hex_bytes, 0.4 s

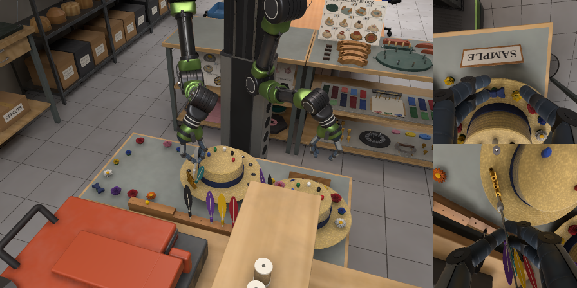R -85 863 992, 12 99 -7, 93 -8 37, 0, tips 0 -6 145, 12 7 147, -12 9 146. L 410 915 1073, 0 100 0, 88 0 -48, 40, tips 0 29 146, 12 -28 146, -12 -28 146. Base. Camera 1086, -1 62 78, 100 1 0

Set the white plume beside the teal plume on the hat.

8297EA8697F580A801FFF800800800800800800800800800800800800800800800AFD800800800800800800800800800800800800
